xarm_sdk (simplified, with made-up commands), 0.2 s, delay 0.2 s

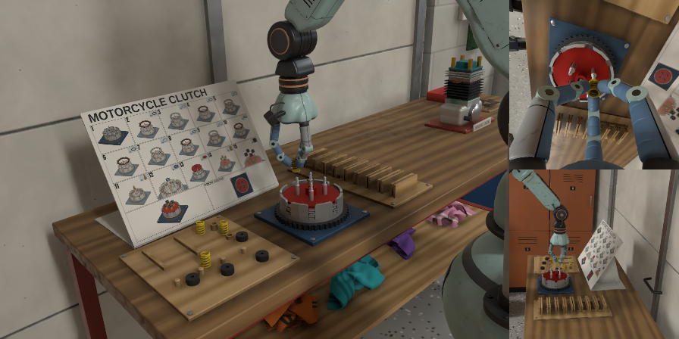R 453 26 979, 0 0 -100, 96 -27 0, 13, tips 0 -15 146, 13 7 146, -13 7 146. Base. Camera -214 694 1334, 72 -59 -37, -65 -75 -6
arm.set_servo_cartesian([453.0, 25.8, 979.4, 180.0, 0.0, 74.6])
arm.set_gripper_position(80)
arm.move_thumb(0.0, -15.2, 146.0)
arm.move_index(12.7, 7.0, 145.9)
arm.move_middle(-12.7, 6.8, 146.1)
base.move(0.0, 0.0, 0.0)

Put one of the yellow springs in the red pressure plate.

arm.set_servo_cartesian([453.1, 23.7, 976.4, 179.9, 0.2, 74.1])
arm.set_gripper_position(0)
arm.move_thumb(0.0, -7.9, 142.2)
arm.move_index(3.3, -0.4, 140.7)
arm.move_middle(-1.8, 2.6, 141.1)
base.move(0.1, 0.0, 0.0)
